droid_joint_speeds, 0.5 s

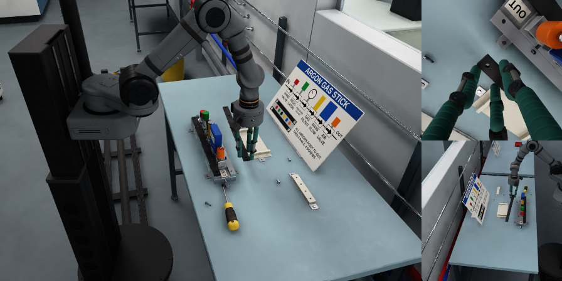R joints 35 -49 41 116 -9 25 -90, 525 -8 71, 2 -1 -100, -98 -17 -2, 34. Torso joints 817. Base. Camera 404 -993 846, -1 81 -59, 100 1 0

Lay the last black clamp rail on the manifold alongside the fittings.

[0.28, -0.20, -0.06, 0.22, 0.15, -0.19, -0.19, 1.00, -0.001, 0.000, 0.000, 0.000]
